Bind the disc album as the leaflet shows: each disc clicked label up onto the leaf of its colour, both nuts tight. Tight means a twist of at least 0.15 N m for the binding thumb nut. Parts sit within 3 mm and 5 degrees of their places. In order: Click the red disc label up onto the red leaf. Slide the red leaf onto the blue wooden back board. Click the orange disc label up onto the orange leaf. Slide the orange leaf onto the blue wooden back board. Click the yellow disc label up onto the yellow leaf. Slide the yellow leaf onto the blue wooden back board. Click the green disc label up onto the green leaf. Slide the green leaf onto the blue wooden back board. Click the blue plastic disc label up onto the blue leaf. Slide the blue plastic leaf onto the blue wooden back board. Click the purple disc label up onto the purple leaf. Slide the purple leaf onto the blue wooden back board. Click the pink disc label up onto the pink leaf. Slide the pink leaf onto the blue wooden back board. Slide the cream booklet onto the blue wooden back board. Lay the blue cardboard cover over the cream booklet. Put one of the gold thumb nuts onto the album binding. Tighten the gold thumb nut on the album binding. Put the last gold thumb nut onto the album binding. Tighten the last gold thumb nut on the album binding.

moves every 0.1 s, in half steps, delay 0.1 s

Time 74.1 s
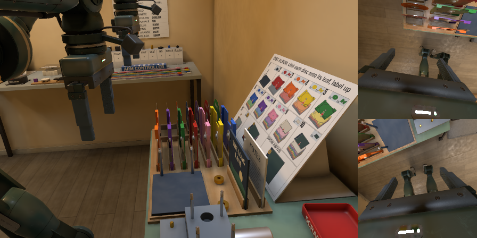C523 R456546364499600500493500400110e427489295 L459535455499600500494500400110e397468496

hold
R500494500 L500494500
R500482500e500482500 L500482500e500482500
R500466500e500464500 L500466500e500464500
R500452500e500454500 L500452500e500454500
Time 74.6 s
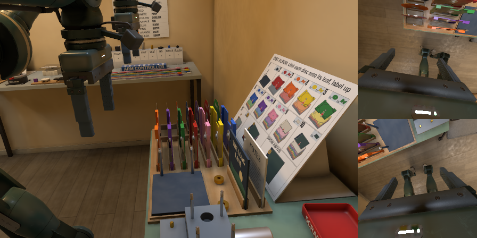C523 R456543364499600500493500400110e427487295 L459532455499600500494500400110e397467496

R500448500e500454500 L500448500e498454499
R500450500e500454500 L500450500e498456499
R500458500e500458500 L500458500e500458500
R500462500e500458500 L500460500e500458500
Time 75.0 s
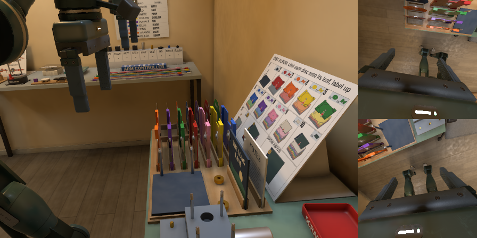C523 R456532364499600500493500400110e427477295 L459522455499600500494500400110e397457496

R500470500e502462501 L500470500e502462501
R500484500e502478501 L500486500e502476501
hold
hold
